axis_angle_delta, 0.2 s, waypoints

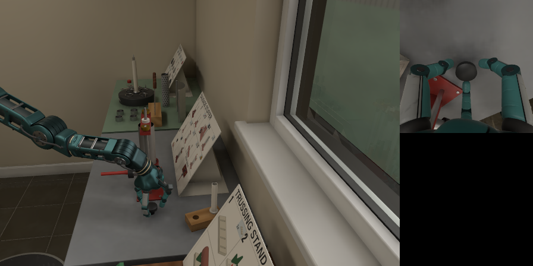R 576 -385 31, 0 0 -100, -100 8 0, 56, tips 0 -37 152, 32 18 152, -31 18 152. Base. Camera 328 -1261 766, 40 80 -45, 90 -44 1

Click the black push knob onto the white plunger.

position: 0.0 0.0 0.0; rotation: -0.14 -0.68 -0.72 0.4; gripper: 4.8; thumb: 0.0 0.5 0.0; index: -0.4 -0.2 0.0; middle: 0.4 -0.2 0.0
base: 0.0 0.0 0.0
